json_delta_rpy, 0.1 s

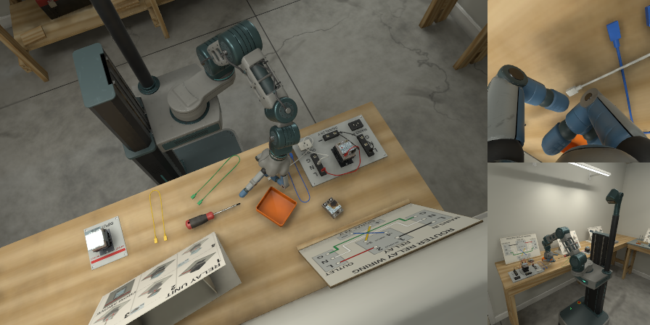R 234 -375 880, -22 -7 -97, 31 -95 0, 8, tips 0 -13 130, -24 0 99, 0 14 128, -131 0 131. Base. Camera 77 -739 1996, 8 38 -92, 93 -37 -7

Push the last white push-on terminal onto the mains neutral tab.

{"arm": {"position": {"x": 0.6, "y": 0.4, "z": 1.5}}}
